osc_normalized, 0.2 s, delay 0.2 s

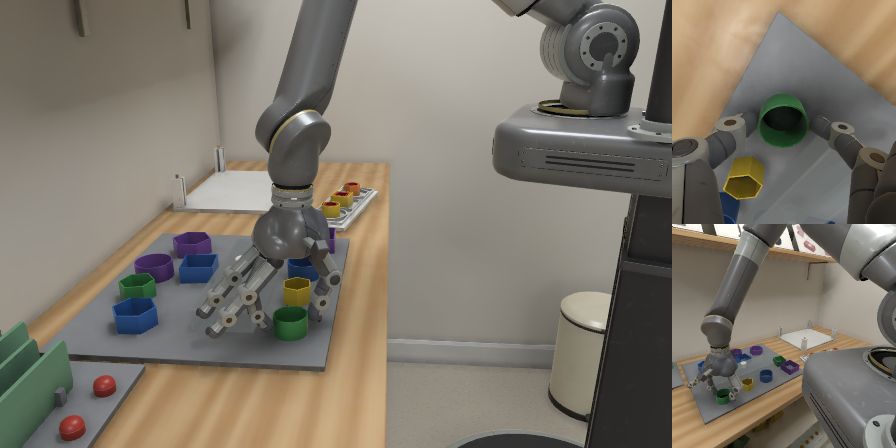R 404 360 45, 3 4 -100, 60 80 6, 57, tips 0 -42 176, 30 125 157, 0 39 178, -30 124 157. Camera -11 1010 472, 43 -83 -35, -89 -46 -1

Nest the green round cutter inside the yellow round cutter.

[0.000, 0.000, 0.000, 0.000, 0.000, 0.000, 0.53, 0.000, 0.001, -0.005, 0.000, -0.008, 0.008, 0.000, -0.011, 0.000, 0.000, -0.014, 0.011]
